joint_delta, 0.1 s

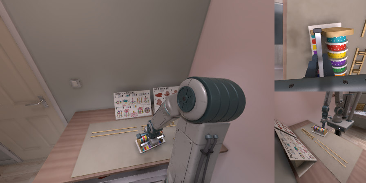R joints 39 11 36 147 -14 14 87, 379 -17 101, 20 4 -98, 96 21 20, 11. Torso joints 543. Base. Camera 13 134 740, 85 -16 -50, -18 -98 0

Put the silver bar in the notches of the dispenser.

R480509480500483491516497
